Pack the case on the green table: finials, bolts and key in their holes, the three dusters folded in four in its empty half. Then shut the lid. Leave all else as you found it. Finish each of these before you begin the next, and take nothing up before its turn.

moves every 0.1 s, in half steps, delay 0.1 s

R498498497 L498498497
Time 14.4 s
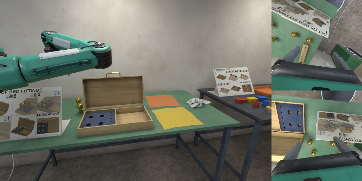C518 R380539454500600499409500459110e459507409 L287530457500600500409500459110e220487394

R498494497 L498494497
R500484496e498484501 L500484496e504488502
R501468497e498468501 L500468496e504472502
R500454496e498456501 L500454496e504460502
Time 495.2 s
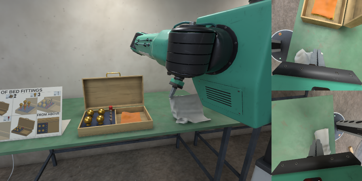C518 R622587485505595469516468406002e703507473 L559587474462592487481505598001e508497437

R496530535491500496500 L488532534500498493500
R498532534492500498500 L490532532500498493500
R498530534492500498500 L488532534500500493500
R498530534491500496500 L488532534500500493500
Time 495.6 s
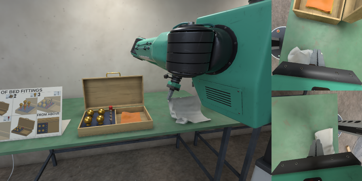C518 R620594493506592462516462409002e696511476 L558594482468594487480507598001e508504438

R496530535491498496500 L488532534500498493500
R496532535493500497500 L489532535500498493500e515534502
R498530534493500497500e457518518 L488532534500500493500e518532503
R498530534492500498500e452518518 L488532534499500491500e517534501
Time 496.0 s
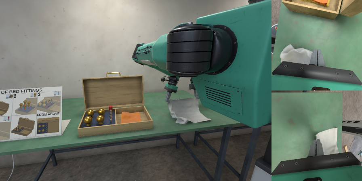C518 R619601500507590457515456411002e689515480 L557601489473595486480509598001e511510438

R498530534492500498500 L488532534499498491500e519538500
R499532536492500495500 L486532535500498493500e524538501
R497530537492500495500 L486532535500500493500
R498530534493500497500 L486532535500500493500
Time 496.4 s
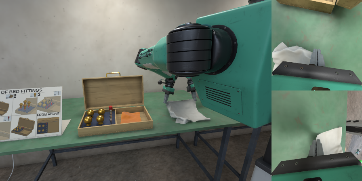C518 R618607508508587451514450414002e679519483 L556608497479597485480511597001e515517438

R499530536493500497500 L488532534500500493500
R499530536493498497500 L488530534500498493500
R500528533493498497500 L489530531500498493500
R499524529493500497500 L487526527500500493500
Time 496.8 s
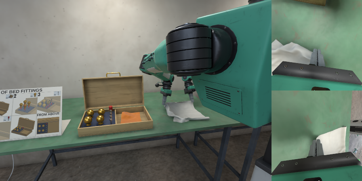C518 R616614515509584446515446417002e668526484 L555614505485598484481513597001e522525438

R499518522 L488520522500500496500
R502512515496500498500 L490514514501500497500
R504506507
L490500499
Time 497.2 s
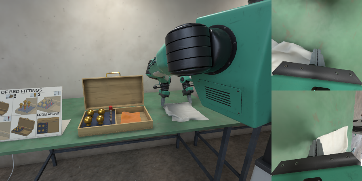C518 R616618520509582443514442419002e661530484 L554619509489598484481514597001e529529437

hold
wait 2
L492498495
R504496500
R505496504 L493498500502498499500
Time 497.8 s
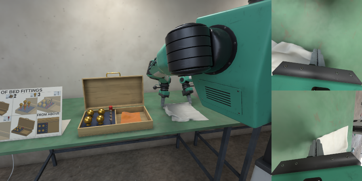C518 R615618520509582443514442419002e661530484 L554619510489598484482514597001e529530437

R503496508 L492498505505498497500
R502496515 L489498512510500494500
R500496519 L487496517512500490500
R499496524 L487496525514500489500
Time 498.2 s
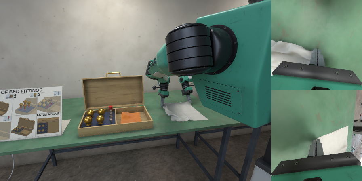C518 R615618523509582443514442419002e657531484 L554619513493599489482509598001e526529437

R501496528 L488496529516500488500
R501496528 L488496526516500488500
R502496525 L489496524516500488500
R502496518 L488496519514500491500
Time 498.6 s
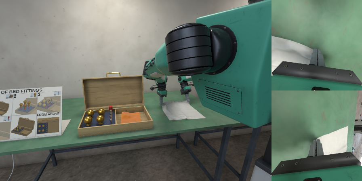C518 R614618529509582443514442420002e647533484 L553618519503600500483501598001e522530436

R503496512 L490496514510500494500
L490496506
L491498501503498498500
R507494496
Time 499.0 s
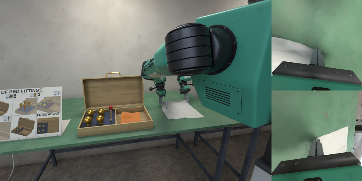C518 R613618531509582443514442419002e642535483 L553618521506600504483497598001e520530436

hold
R505494497502498499520 L490496495501500502525
hold
hold
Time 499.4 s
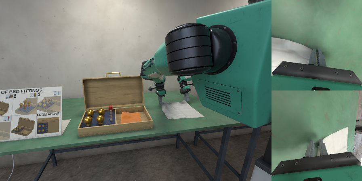C518 R614618532510582444514443419022e643534484 L552618521506600505482496598026e519530436

hold
R500496493
hold
hold
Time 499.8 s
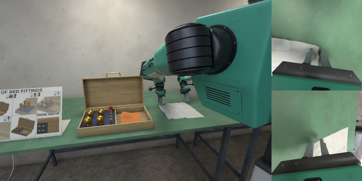C518 R614618532510582444514443419022e643534484 L552618521506600505482496598026e519530436

hold
hold
R500494493
R501492490
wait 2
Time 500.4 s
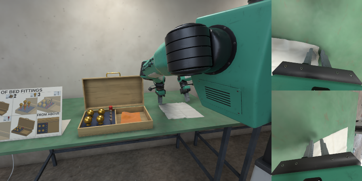C518 R614618531510582444514443419022e645533484 L552618521506600505482496598026e519530436

hold
R500482500509500499500 L497480495e500488504
R500466504517500501500e555458512 L494462494e490476504
R503454508522500505500e565446513 L492450498e486472504
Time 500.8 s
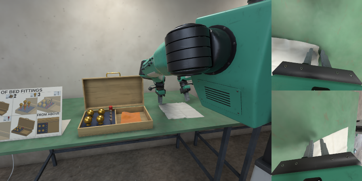C518 R614615532510585449514448416022e652529485 L551615521505600505482496598026e517526437

R502458506520500506500 L495456496
R499472503514500503500 L495472496
hold
hold
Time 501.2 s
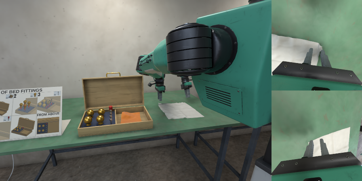C518 R614609533508590458516457411022e660522486 L551609521506600505482496598026e514523437

hold
hold
hold
R501498497
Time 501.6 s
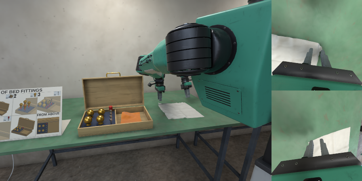C518 R614609534508590457516457411022e661522486 L551609521506600505482496598026e514523437

R499498498
R499498498
hold
hold
R499490498504504500519 L502490489500498500514
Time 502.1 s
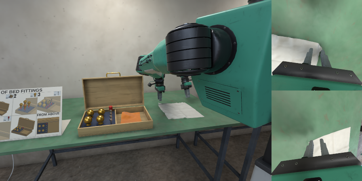C518 R614609534508590457516456411022e660522486 L551609521506600505482496598026e514523437

R497484502510506501500 L504484481498494501500
R497474507515510502500 L508474471497490502500
R495468510520512502500 L514470463496488505500
R496464512523516502500 L517464456496486505500
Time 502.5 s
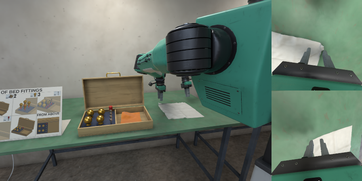C518 R614606535506593464511464408022e666518486 L552606517504600503477498597040e509519437

R493464511525518503500 L519464452496482505500e480468498
R490466511523522502500 L518466451497478502500e481468500
R488470507519524500500 L519472448497476502500e482470497
R485478502516526499500 L519478448497474502500e487476499
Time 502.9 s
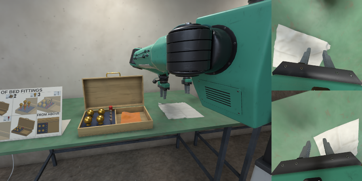C518 R613599538501598479498479402041e674512485 L556599508501600501464499593040e503511436

R483482499513528499500 L518484451498470501500
R483486496511530498500 L518488451499470498500
R482490495508532497500 L518490451499470498500
R481490493506532498500e490490504 L518490453500468500500
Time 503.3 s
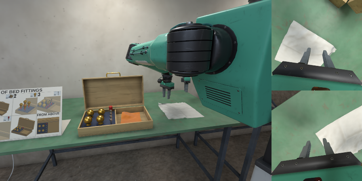C518 R610596538499599488477488403041e676510485 L560596498500600501446500584040e499507435

R481490496506530498500 L518492453500468500500
R482490495508530497500 L518492453500470500500e494486499
R482492495508530497500 L517492452499470498500e494484499
R482490495508532497500 L518490451499470498500
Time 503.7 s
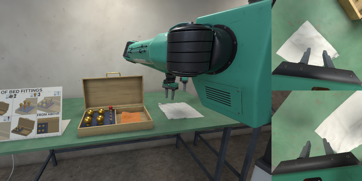C518 R606595538499600493456493411041e675508485 L564595488500600501428499570040e497503434

R481488496506532498500 L518490453500468500500
R481492493506530498500 L519494455500468500500
R480494491506530498500 L520494457500470500500
R476496489505532497500 L523496462500472500500
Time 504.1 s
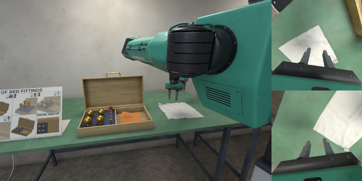C518 R602594537499600497437497423041e674507485 L568594479500600501414500551040e496501434

R474498488503532498500e477498505 L525500468500472500500
R470500483502530499500e475498506 L526502474499472498500
R469502481503530501500e475500506 L527504478499472498500e519500507
R467504481503532501500e474502504 L529504482500472500500e527500509
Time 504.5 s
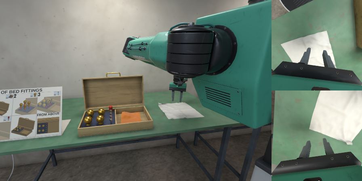C518 R597594535500600499421500439041e670506486 L573594473500600500406500533040e498501434

R466504479500532500500 L529504486500474500500
R467510478500532500500 L531510485500474500500
R467506481500532500500 L530506488500474500500
R466506479501530502500 L531506485500474500500
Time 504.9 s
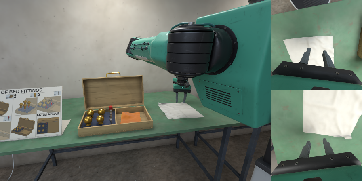C518 R590596531500600500409500459041e665506487 L580596471500600500401500514040e504501436

R466504479501530502500 L529506486502474499500
R468504480502528499500 L526506486502476499500
R470504483502526499500 L523504488500478500500
R477504486500520500500 L518504491500482500500
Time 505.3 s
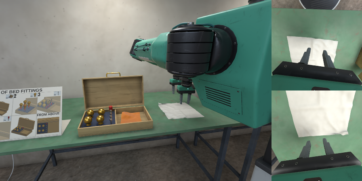C518 R584597527501600500402501479041e661507488 L586597468500600500400500496040e508503438

R484502489501514502500 L515502493500488500500e511502502
R493500493501508502500 Le508500502
L502498496
R498496497
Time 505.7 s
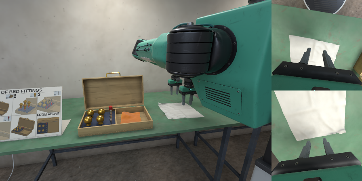C518 R581598526500600500401500488041e660508488 L588598468499600500401499488040e510503438

hold
hold
hold
R499498498 L499498498
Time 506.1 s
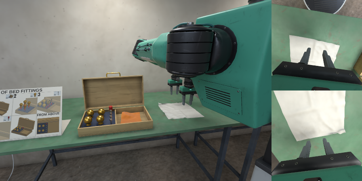C518 R581598526500600500401500488041e660508488 L588598468500600500401500488040e510503438

hold
R499498498
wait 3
R499506498 L499508498
R496518498500498500500e482508502 L500518500502498499500
R494530499 L500530500
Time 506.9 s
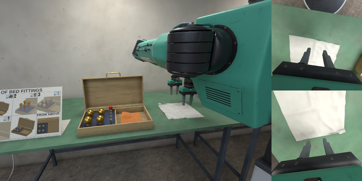C518 R580600526500600500401500487041e659509488 L588600468500600500401500488040e510504438

R493536500500496500500 L502538499
R493546497 L503548501500498500500
R493552497502496499500 L504552502e517536501
R494554499502496499500 L503554501e513536499
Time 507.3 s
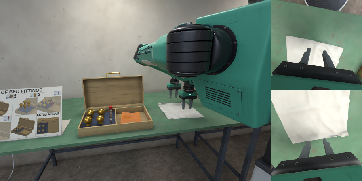C518 R579609526500600500401500485041e655514488 L589609469500600500401500487040e513511438

R493552500500496500500 L500554500e516538499
R494546499 L500550500e510538496
R496540498500498500500 L499544498e510536496
R500532496 L499532498e508526497
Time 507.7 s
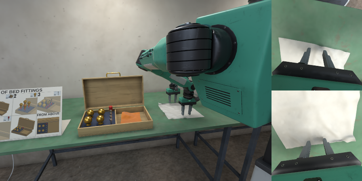C518 R578620527500600499401500483041e651520487 L589620469500600500401500487040e515518438

R501522497 L501524497e505520497
R501510497 L499512498500498500500e503514498
R501504497 Le502506499
hold
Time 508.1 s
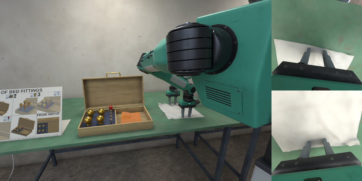C518 R578623527500600500401500483041e650522487 L589623469500600500401500486040e516520438

hold
R501504497500500500490 L499502498500500500490
R501504497502500499490 L499502498500500500490
R501504497501500497490 L498502497500500500490
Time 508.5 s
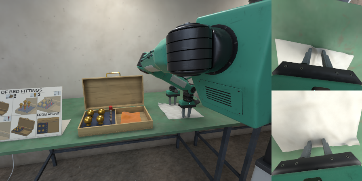C518 R578623527499600500402499483031e651522487 L589623469500600500401500486031e516520438

R502504499499500498490 L498502497500500500490
R503504498499500498490 L498502497500500500490
R503504498500500500490 L499502498500500500490
R502504496502500499493 L499502498500500500494
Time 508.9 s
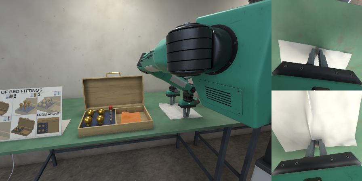C518 R578623527499600500402499482012e651522487 L589623469500600500401500486011e516520438

R502504496501500497494 L499502498500500500494
hold
hold
hold
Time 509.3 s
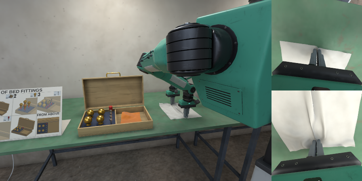C518 R578623527500600500402500482003e650522487 L589623469500600500401500486003e516520438

hold
hold
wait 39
R502496496 L500494496
R502486496 L500484496
